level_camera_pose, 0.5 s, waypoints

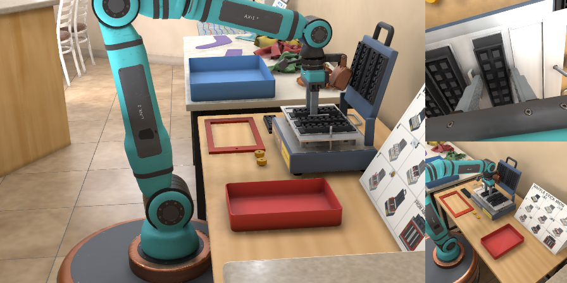R 273 509 1610, 0 100 0, -6 0 100, 49. Camera 639, -1 35 94, 100 3 0
R568627653500600500494500600049

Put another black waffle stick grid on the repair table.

R568628653500600500494500600001
